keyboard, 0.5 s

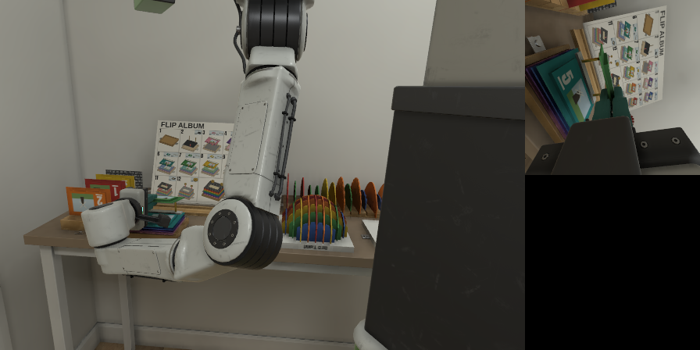R -292 295 824, 7 12 99, 1 -99 12, 7. Base. Camera 372, 1 25 97, 100 -4 0

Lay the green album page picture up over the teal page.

> f12 x7
